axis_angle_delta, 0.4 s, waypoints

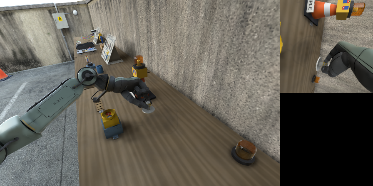R 662 199 151, 59 -57 -58, 70 71 1, 4, tips 20 38 148, 21 70 150, 8 53 76, -13 51 68. Base. Camera 559 -261 503, 14 84 -53, 97 -22 -9

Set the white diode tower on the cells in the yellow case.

position: -9.4 2.4 1.7; rotation: -0.43 0.17 -0.89 0.6; gripper: 0.0; thumb: 0.1 1.1 -0.3; index: 0.2 -1.1 -0.4; middle: 0.0 0.0 0.0; ring: 0.0 0.0 -0.1
